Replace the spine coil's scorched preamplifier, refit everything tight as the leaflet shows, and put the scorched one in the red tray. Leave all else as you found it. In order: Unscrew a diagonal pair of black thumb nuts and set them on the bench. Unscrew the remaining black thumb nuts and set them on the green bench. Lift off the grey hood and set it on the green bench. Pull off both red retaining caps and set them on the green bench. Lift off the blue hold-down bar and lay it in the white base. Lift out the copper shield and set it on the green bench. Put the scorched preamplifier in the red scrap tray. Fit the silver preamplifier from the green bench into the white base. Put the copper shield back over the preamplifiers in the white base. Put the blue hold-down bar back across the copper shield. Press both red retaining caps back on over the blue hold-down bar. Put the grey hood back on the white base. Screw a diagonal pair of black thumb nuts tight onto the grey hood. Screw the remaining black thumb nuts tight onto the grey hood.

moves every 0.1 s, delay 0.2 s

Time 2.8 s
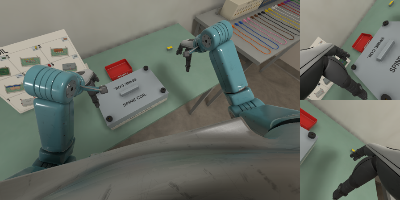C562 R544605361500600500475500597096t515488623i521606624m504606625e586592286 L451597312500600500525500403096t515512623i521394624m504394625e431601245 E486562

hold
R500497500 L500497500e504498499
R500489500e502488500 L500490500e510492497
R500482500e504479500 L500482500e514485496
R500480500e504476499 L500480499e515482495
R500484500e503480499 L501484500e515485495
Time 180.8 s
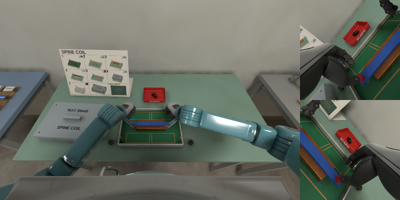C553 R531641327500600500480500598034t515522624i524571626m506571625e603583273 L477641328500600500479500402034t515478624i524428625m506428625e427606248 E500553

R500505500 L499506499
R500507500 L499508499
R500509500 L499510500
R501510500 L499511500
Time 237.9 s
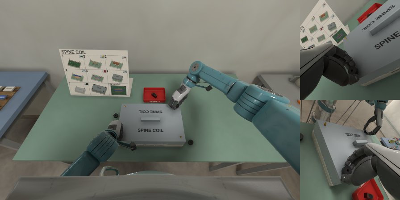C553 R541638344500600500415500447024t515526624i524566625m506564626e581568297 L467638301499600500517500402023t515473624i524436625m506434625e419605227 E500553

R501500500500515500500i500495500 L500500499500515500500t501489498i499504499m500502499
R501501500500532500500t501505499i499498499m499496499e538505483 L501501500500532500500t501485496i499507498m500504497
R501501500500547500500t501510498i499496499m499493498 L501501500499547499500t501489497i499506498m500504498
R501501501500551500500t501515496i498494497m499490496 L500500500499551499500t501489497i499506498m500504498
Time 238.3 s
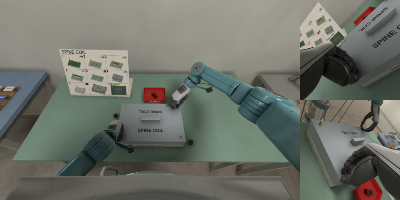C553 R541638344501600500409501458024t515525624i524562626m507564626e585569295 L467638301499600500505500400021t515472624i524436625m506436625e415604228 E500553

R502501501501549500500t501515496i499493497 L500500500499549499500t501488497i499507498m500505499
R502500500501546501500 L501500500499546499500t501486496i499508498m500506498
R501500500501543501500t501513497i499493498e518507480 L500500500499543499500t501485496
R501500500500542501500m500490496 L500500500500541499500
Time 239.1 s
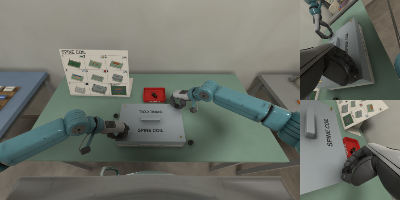C553 R541638344501600499435501576019t515529624i524561625m507564626e608574278 L467638301500600500405500469019t515472624i524437625m506437624e387580253 E500553

R501500500501557499500 L500500500500557500500
R501500499501559499500e455525503 L501500500500559500500
R501500499500559499500 L501501500499558500500
R501500499500558499500 L501501500499558500500
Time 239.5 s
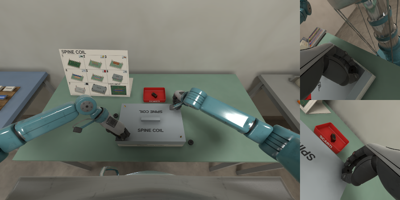C553 R541638344500600499503501600019t516529624i524561625m507564626e598587274 L467638301500600500409499541019t516471624i524437625m506437624e394578268 E500553

R501500498500550499500 L501500500499550501500
R500500498500528499500 L501500500500528501500
R500500498500510499500t499513496 L501500500500509501500
hold
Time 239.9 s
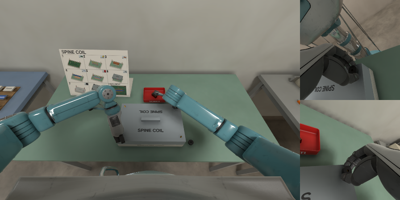C553 R541638344499600500573501568019t516529624i524561625m507563626e577593277 L467638301501600500465501594019t516471624i524437625m506437624e408578282 E500553

hold
R500500498499498499500t499508498i499496499m499494498 L501500500500499500500t499491498i499505499m500503499
R500500498499495499500t500501500i500499500m500499500 L501500500500496500500t500499500i500501500m500501500
R500500498499491500500t500499500i500501500m500501500 L500500500501491500500t500501500i500499500m500499500
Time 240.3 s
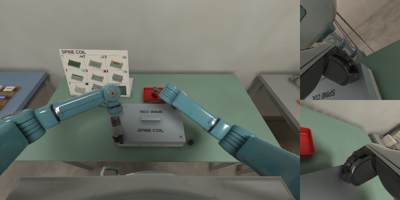C553 R541638344500600500579500561019t516529624i524561625m507563626e574593277 L467638301500600499472501596019t516471624i524436625m506437624e410578283 E500553

R500500498500485500500t500498500i500501500m500501500 L500501499501485500500t500501500i500499500m500499500
R500500499500468500500t499498500i500502500m500502500e534495495 L501501499500469501500t500502500i500498500m500498500
R500500500499452500500t499498500i500502500m500503500 L501501499500453500500t500502500i500497500m500497500
R500500499499444500500t499495500i500507499m500507499 L500500499500444500500t500504500i500494500m500495500
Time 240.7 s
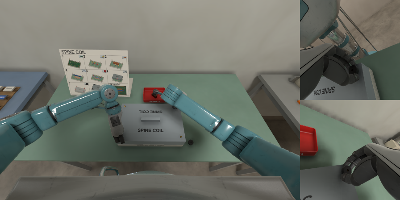C553 R541638344500600500571500571023t516527624i524564626m507565626e578593276 L467638301500600500461500592023t516473624i525435626m506435625e408578281 E500553

R500500499500442500500t499495500i499507499m500505499e550476494 L499500499500442500500t500504500
R500500499500442501500t500497500i499505500 L499500500500442500500t500502500i499497500m500497501
R500500500499443501500 L499500500501443500500
R500500501499449501500t500501500e524466513 L500500500501449499500
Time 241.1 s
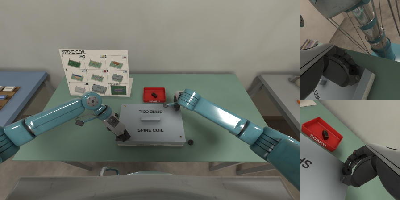C553 R541638344501600500503500600033t515523624i524570625m507571625e598587274 L467638301499600500409499541031t516477624i524430626m506431625e395579268 E500553

R501499502500455501500 L501499500501455499500e493511464
R502499502500459501500 L501500500500458499500
R502499502499460501500 L501500499500459500500
R501499502499460501500 L500500500501460500500
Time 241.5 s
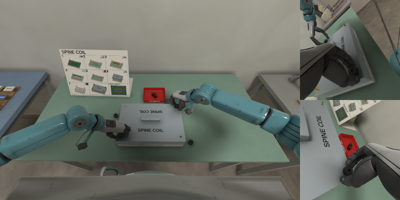C553 R541638343502600499434501576034t515522624i523572625m507571625e608574278 L467638301499600500405499469033t516478624i524429626m506429626e388580253 E500553

R499499502500458501500 L500500501501458500500e525530465
R499499501500454500500 L500500501501454501500
R499499500500449500500 L500500500501449501500
R499499500500446500500 L499500500501446501500
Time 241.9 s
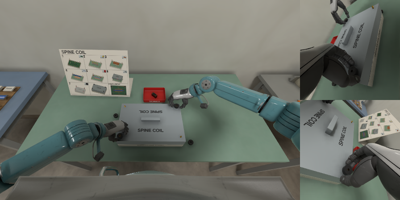C553 R542638344501600500404501527034t515523624i523572625m507571625e604570285 L468638301501600499439500421033t516478624i524429626m506429626e393590240 E500553

R499500500499449500500 L499500500500448501500
R499499500499467500500 L500500499500466501500
L500500499
hold
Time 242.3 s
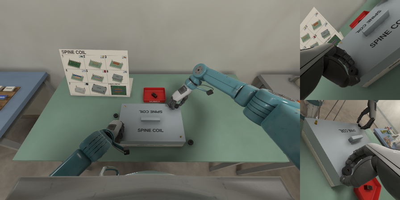C553 R541638344500600500411500455034t515523624i523572625m507571625e584568296 L467638301501600500508500400033t516478624i524429626m506429626e417605227 E500553

hold
hold
Rt500504500i500495500m500495500 Lt500494500i500506500m500506500
R501500501 L500500500500501501500
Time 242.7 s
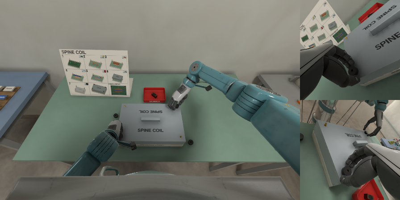C553 R541638344500600500416500445034t515523624i523572625m507571625e579567298 L467638301500600500519500402033t516478624i524429626m506429626e421606225 E500553

R501500501500501500500t500504500i500495500m500495500 L500500499500502500500i500506500m500506500
R500500500500502500500t500504500i500495500m500495500 L500500500500502500500t499496500i500506500m500506500
R500500500500503500500i500495500m500495500 L500500500500503500500t499501500i500506500m500501499
R500500500500504500500t500499500i500494500m500498500 L500500500500504500500t500497499i500502499m500503498
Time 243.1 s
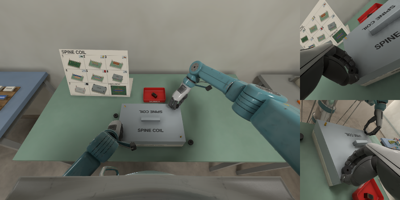C553 R541638344500600500416500446025t516527624i523566626m507566625e579567298 L467638301500600500518500402023t516473624i524435626m506434626e421606226 E500553

R500500500500507500500t500502499i500498499m500498499 L500500499500507500500t501490497i499503498m500505497
R501500500500513500500t500509498i499496498m500496498 L500500499500513500500t501484495i499506497m500508497e481494507
R501501500501530499500t501515496i499495498m499494497e539505483 L501500500499530500500t500489497i499505498m500506498
R501500500501547499500t502516496i499493498m499493497 L501500500499546500500t500491498
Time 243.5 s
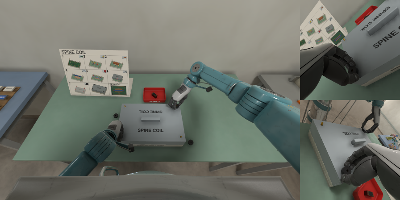C553 R541638344500600500412500453022t515527624i524563626m507564625e582568297 L467638301500600500510500400020t516471624i524436625m507435625e419605226 E500553

R501500500501552500500i499492498m499492497 L500500500500551499500t500490498m499507498
R501500500500549501500 L500500500500549499500t500488497i499505499
R501500500500546501500 L500500499499546499500t500486496i499506499m500507497
R500500499501543501500e520506480 L500500500499543499500t500485496m500508497
